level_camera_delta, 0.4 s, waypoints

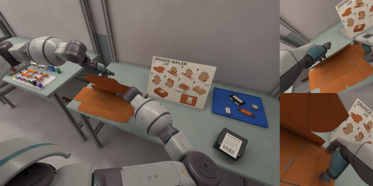R -24 751 625, 0 100 1, 45 -1 89, 90, tips 18 3 153, 30 112 155, 6 114 153. L -271 546 647, -8 98 -18, -32 -20 -92, 0, tips 84 -118 98, 33 -100 130, 7 -104 137. Base. Camera 772, -2 71 71, 100 3 0

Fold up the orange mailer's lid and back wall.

R501523498497501501501t503500500i500502500m500500501 L497605505483527507500t500500500i500500500m500499501 B500500500
